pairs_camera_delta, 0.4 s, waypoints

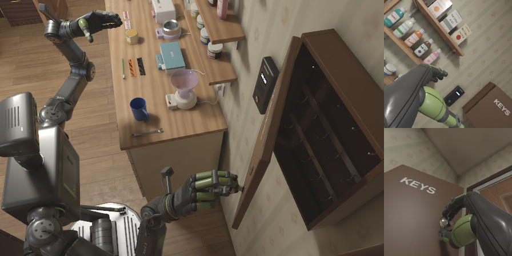R 86 125 634, 99 -9 -14, -17 -56 -81, 27, tips 15 26 123, 24 67 125, 7 69 125, -10 43 56, -22 42 51. L -295 -333 977, 70 51 -50, -67 72 -19, 96, tips 15 12 123, 21 -106 124, 4 -106 125, -13 -107 122, -28 -104 102. Camera 1297, 0 -56 -83

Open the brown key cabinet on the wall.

R: position x=-77 y=-49 z=+31 rotation rx=+0.0 ry=+6.7 rz=+9.5 grip=-15 thumb thumb_x=+3 thumb_y=+19 thumb_z=-6 index index_x=-2 index_y=-10 index_z=-3 middle middle_x=+0 middle_y=-10 middle_z=-3 ring ring_x=-1 ring_y=+0 ring_z=-1 little little_x=+0 little_y=+0 little_z=+0 | L: position x=+0 y=+0 z=+0 rotation rx=+0.0 ry=+0.1 rz=+0.0
